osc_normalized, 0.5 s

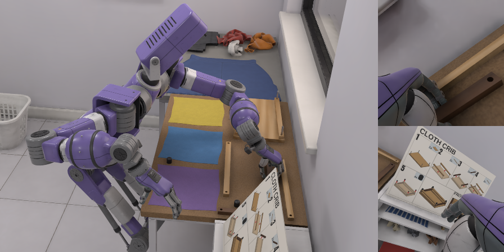R 336 -466 203, 0 0 -100, 100 0 0, 96, tips 15 -12 123, 21 106 124, 4 106 125, -13 107 122. L 592 55 15, 0 0 -100, -97 -25 0, 27, tips 15 -26 124, 23 -68 126, 6 -68 125, -10 -40 66. Base. Camera 766 -1519 1209, -26 80 -53, 94 33 3

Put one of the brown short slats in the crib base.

[0.000, 0.000, 0.000, 0.000, 0.000, 0.000, -1.00, 0.000, 0.000, 0.000, 0.000, 0.000, 0.000, 0.000, 0.000, 0.000, 0.000, 0.000, 0.000, 0.009, 0.003, 0.000, 0.000, 0.000, 0.000, 0.95, 0.006, -0.107, -0.031, -0.006, 0.058, -0.023, -0.006, 0.045, -0.024, 0.000, 0.000, -0.016, 0.000, 0.000, 0.000]
